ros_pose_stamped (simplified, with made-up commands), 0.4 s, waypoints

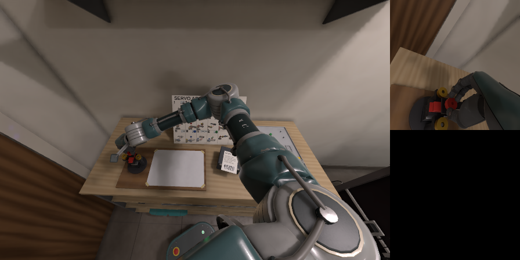R 559 80 151, 6 5 -100, 82 57 8, 18, tips 14 31 124, 24 64 125, 6 64 125, -10 42 56, -22 42 51. Base. Head -29 50. Camera 121 -41 703, 56 -31 -77, -49 -87 0
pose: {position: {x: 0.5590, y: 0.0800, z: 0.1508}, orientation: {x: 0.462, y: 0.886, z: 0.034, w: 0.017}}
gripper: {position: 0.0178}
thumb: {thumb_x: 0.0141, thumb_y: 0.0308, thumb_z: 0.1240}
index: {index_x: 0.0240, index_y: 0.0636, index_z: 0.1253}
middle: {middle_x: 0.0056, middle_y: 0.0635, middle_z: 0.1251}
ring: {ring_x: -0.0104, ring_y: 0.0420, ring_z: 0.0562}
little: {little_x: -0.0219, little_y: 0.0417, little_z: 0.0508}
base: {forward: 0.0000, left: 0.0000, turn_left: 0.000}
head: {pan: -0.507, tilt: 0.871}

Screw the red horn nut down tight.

pose: {position: {x: 0.5594, y: 0.0820, z: 0.1497}, orientation: {x: 0.725, y: 0.687, z: 0.025, w: 0.031}}
gripper: {position: 0.0028}
thumb: {thumb_x: 0.0162, thumb_y: 0.0440, thumb_z: 0.1203}
index: {index_x: 0.0230, index_y: 0.0564, index_z: 0.1232}
middle: {middle_x: 0.0055, middle_y: 0.0566, middle_z: 0.1230}
ring: {ring_x: -0.0106, ring_y: 0.0422, ring_z: 0.0560}
little: {little_x: -0.0215, little_y: 0.0417, little_z: 0.0507}
head: {pan: -0.506, tilt: 0.872}
